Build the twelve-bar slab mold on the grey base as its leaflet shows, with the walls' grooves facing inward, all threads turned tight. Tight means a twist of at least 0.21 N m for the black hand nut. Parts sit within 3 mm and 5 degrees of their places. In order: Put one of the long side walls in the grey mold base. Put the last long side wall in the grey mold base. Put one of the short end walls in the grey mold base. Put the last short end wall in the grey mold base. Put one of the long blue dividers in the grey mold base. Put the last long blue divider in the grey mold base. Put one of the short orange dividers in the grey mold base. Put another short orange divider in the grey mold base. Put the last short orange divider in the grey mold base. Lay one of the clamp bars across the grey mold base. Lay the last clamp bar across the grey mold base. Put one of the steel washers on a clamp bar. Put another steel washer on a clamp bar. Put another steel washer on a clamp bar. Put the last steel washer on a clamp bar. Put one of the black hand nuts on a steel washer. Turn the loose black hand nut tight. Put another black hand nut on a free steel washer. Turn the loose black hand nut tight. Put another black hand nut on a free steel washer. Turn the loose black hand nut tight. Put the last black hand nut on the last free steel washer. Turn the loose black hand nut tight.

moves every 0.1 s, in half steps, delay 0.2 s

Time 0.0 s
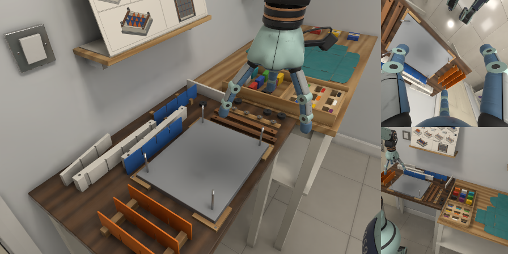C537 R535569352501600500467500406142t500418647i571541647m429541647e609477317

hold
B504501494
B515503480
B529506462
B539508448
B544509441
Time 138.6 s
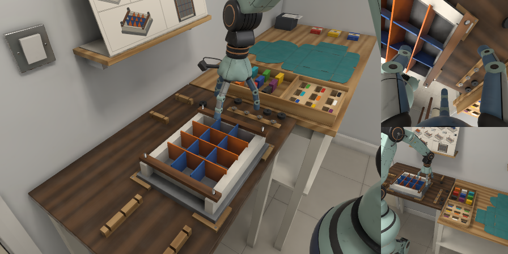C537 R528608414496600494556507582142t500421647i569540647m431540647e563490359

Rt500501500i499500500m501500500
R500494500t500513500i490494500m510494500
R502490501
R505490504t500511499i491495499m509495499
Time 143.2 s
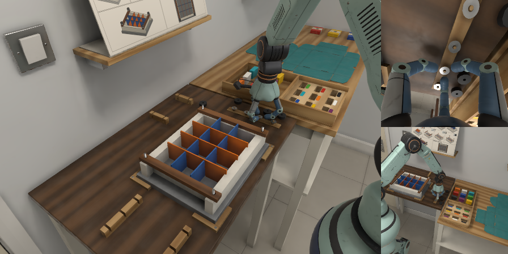C537 R559636436500600500572500569027t500479633i519511633m482511633e568505383

Rt500504500i495497500m504497500
Rt500504500i495497500m505497500
Rt500504500i499500500m501500500
Rt500501498i497498497m503498497
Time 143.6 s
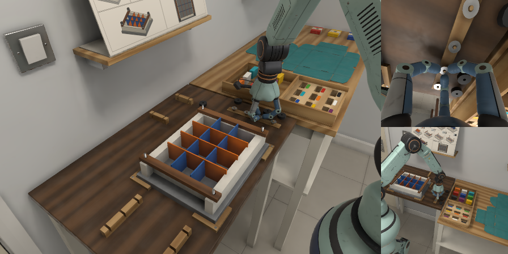C537 R559636436500600500572500569014t500484633i513507633m487507633e568505383

Rt500503497i494497495m506497495
hold
R500496500
R500486500m505497497
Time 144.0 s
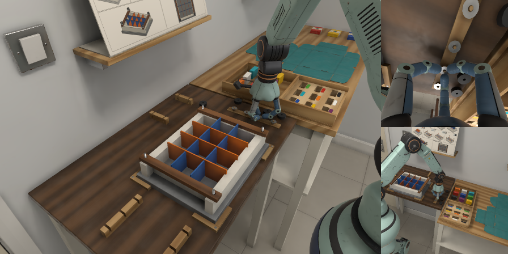C537 R559636436500600500572500569013t500484633i513507633m488507633e568505383

R500476500
R499474497
R492472483
R480466458
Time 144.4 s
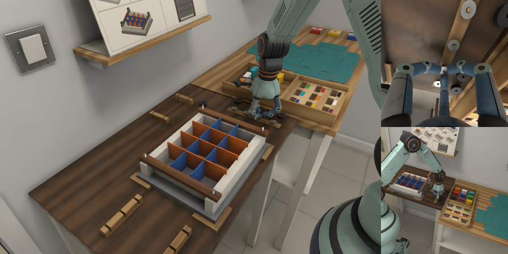C537 R558633436500600500572500569013t500484633i513507633m487507633e568503381

R467462434
R459458417
R456456411
R455456408
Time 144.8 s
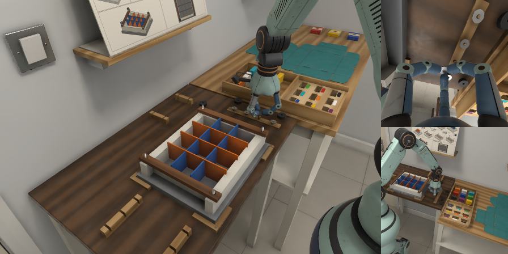C537 R554626428500600500572500569013t500484633i512507633m487507633e567497373

R455460408
R455464408
R454466405i495497497m506498496
R453472403
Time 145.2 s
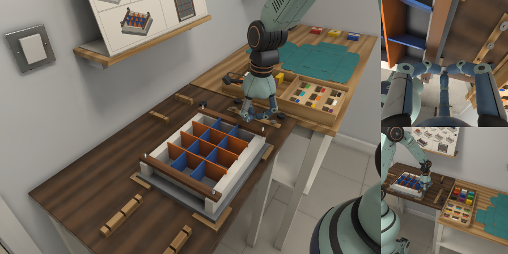C537 R545616408500600501572499569013t500484633i512507633m487507633e567487356

R451480402
R451486402
R449492401
R449498401
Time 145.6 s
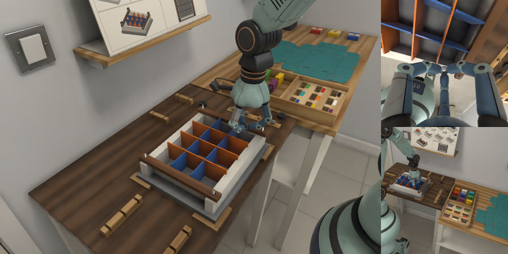C537 R534610387500600501572499569013t500484633i513507633m488507633e569482341

R450506399
R452510400
R452514400
R451514402496500503500
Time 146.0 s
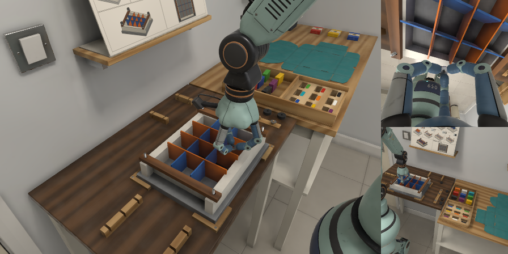C537 R524610365501600501572499569013t500484633i513507633m488507633e569480334

R458516416
R469518439
R483516466
R493506488
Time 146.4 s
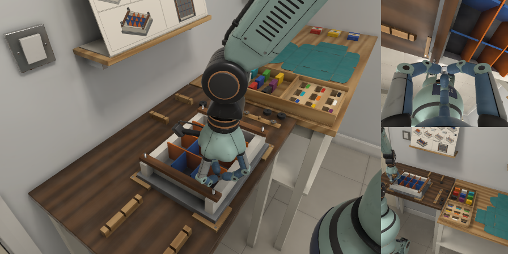C537 R514613345500600501572499569013t500484633i513507633m488507633e565481331

Rt500502498i496498498m505498497
Ri497498498m504498497
hold
R499504502501500498500t500502499
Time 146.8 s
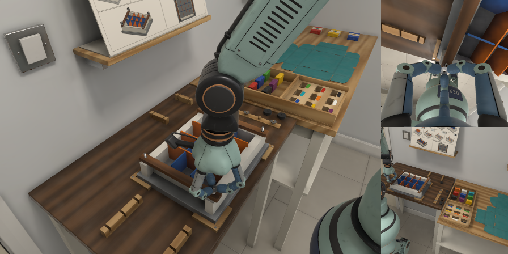C537 R512614340500600500572500569013t500484633i513507633m488507633e562481331

R501508507503500495500
R501508507503500493500
R500506504
R502506501
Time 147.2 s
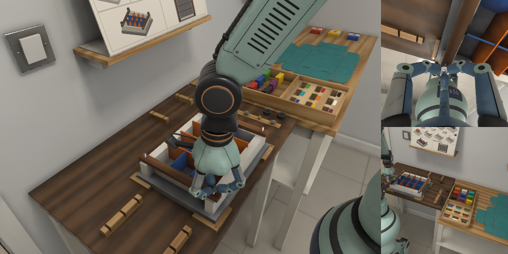C537 R512615341502600501572498569014t500484632i513507633m488507633e561482331

R502506501
R500506500
R500506500
R500504500
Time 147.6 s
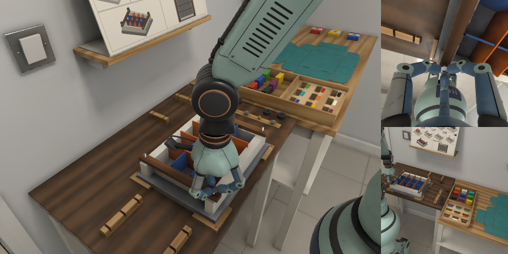C537 R512617342503600502572496569014t500484632i513507633m488507633e559483331

hold
hold
R500504500
R500510500
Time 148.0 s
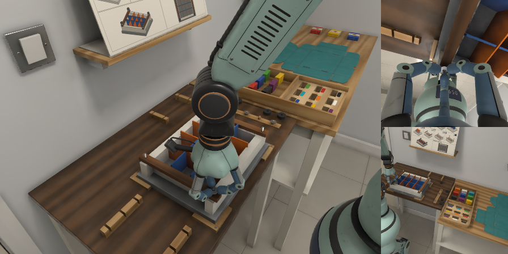C537 R512617342503600502572496569014t500484632i513507633m488507633e558483332

R500512500
R500510500
hold
R500502500
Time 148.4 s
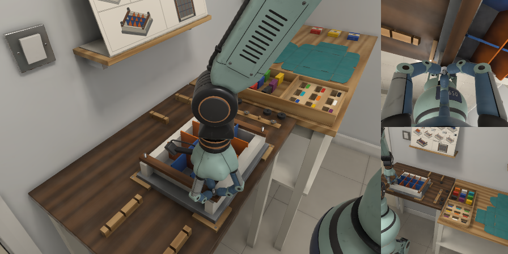C537 R512619342503600502572496569014t500484632i513507633m488507633e557484332

hold
hold
Rt500502499i497499498m503498498
Rt500501500i499500500m501499500
Rt500499500i501501500m499501500
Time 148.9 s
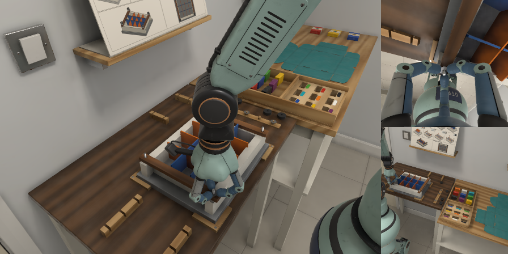C537 R512620342503600502572496569014t500484632i513507633m488507633e556484332

Rt500496500i503502500m497502500
Rt500494500i505503500m495503500
Ri506504500m494504500
hold
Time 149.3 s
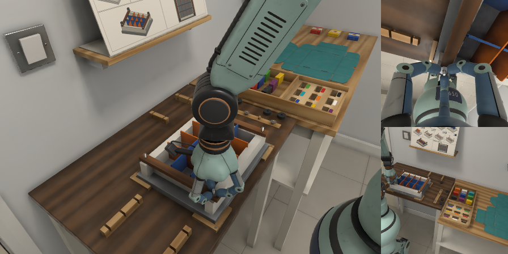C537 R512620342503600502572496569015t500483632i513507633m487507633e556484332

hold
hold
hold
R500498500
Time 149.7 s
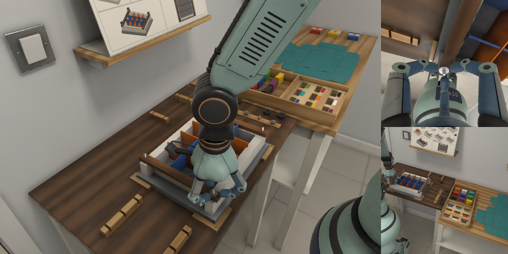C537 R512620342503600502572496569028t500478633i519511633m481511633e556484332

R502482510
R506466525
R515464558
R522470590
R524472604
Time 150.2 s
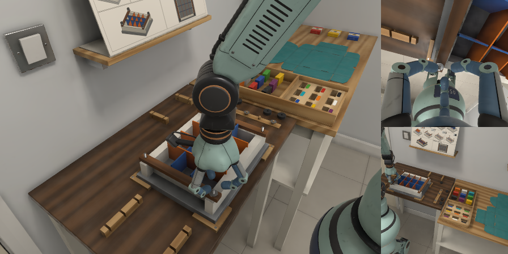C537 R513615346503600502572496569028t500478633i519511633m481511633e560482332

R524472609502500501500
R527476608
R526478609
R525486611
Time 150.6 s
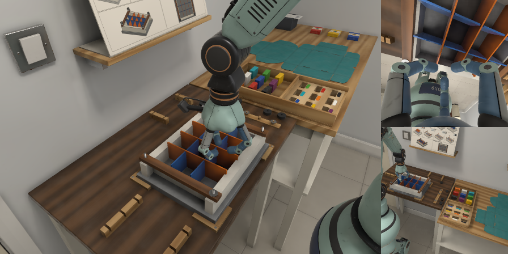C537 R518609368502600501572498569028t500478633i519511633m481511633e565481335

R526494609
R526504609502500501500
R526512609
R526520609
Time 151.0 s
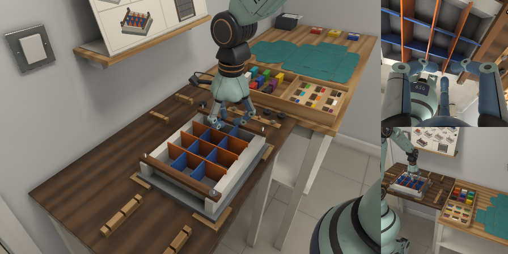C537 R524606392502600501572498569028t500478633i519511633m481511633e565483343

R524530609
R523538606
R523544601502500501500
R524548600
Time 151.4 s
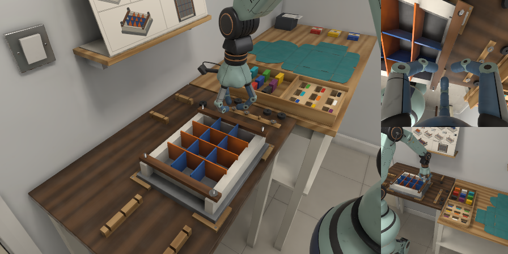C537 R530611415501600501572499569028t500478633i519511633m481511633e562489357

R524550600
R522550599
R521548592502500501500
R516542569
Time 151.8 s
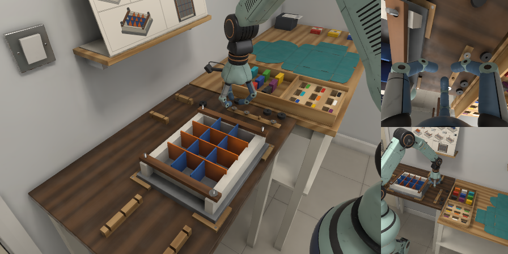C537 R535621437501600500572499569028t500478633i519511633m481511633e560501374

R510534544
R503520521
R499508506
hold
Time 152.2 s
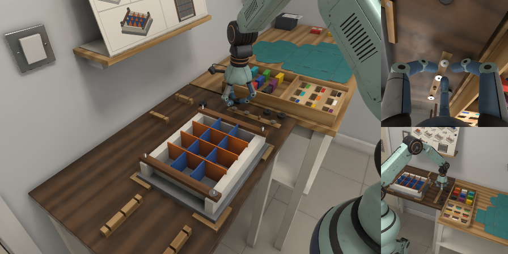C537 R538630451500600500572500569028t500478633i519511633m481511633e560512386

hold
R501514498
R500526496499500502500
R500530496
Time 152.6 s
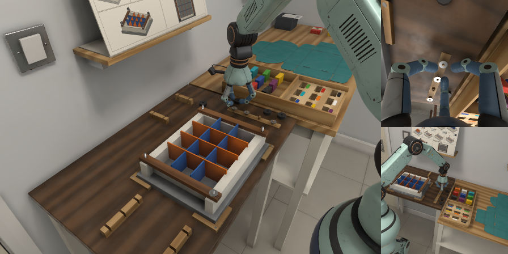C537 R538630451500600501572499569028t500478633i519511633m481511633e560513386

R501524498
R500512500
hold
R500500500
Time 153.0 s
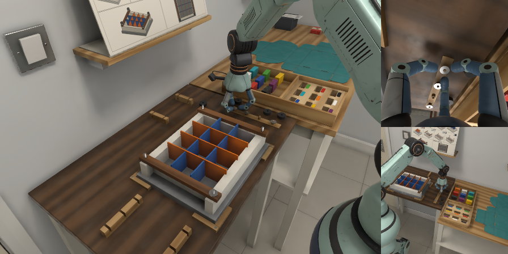C537 R538636450500600501572500569028t500478633i519511633m481511633e559515388

hold
Rt500506500i495497500m504497500
hold
Rm504497500
Rt500504500i495497500m505497500
Rt500503500i495497500m505498500
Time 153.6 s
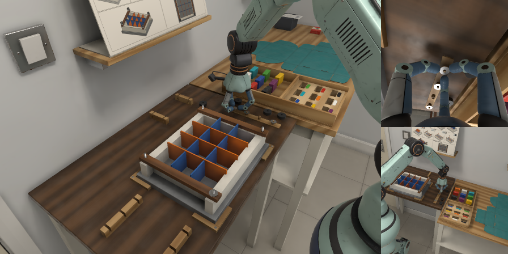C537 R538636450499600501572500569019t500483633i515509633m484509633e559515388

Rt500504500m505498500
Rt500500499i499499499m501500499
R500502500t500502498i496498497m504498497
R500500500t500503497i494497495m505497495
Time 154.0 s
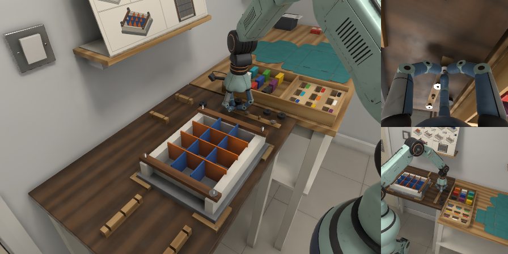C537 R538636450499600501572500569013t500485633i513507634m487507634e559515388

R500492500m505497496
R500482500i495497496
R500476500
R496476498
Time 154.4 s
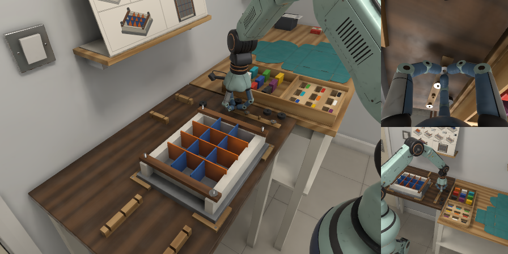C537 R538635450499600501572500569013t500485633i512507633m487507633e559515388

R481470484
R463464470
R446456455
R433452444498500499500
